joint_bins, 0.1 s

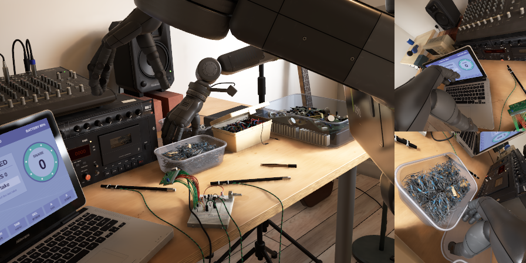R joints 63 86 -67 101 106 -44 -51, 463 -418 23, 12 -10 -99, 60 80 -1, 53, tips 14 13 125, 20 81 126, 4 81 125, -12 82 121, -28 83 109. L joints 126 11 -89 94 79 -90 84, 501 -52 286, 0 0 -100, -100 0 0, 96, tips 15 12 123, 21 -106 124, 4 -106 125, -13 -107 122, -28 -104 102. Torso joints 179. Camera 324 667 442, 9 -94 -33, -100 -7 -7

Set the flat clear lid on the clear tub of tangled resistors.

127 130 128 133 126 130 132 141 128 128 128 128 128 128 128 128 128 128 128 128 128 128 128 128 128 128 128 128 128 128 255 128 128 128 128 128 128 128 128 128 128 128 128 128 128 128 128
